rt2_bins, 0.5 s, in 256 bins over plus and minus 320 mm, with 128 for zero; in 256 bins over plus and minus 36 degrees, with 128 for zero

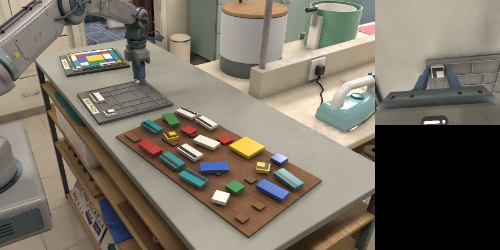R 594 450 30, -1 0 -100, 3 -100 0, 43. Base. Camera 158 -732 561, 41 76 -51, 88 -48 0

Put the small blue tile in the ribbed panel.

0 130 119 138 128 128 130 154 128 128 128
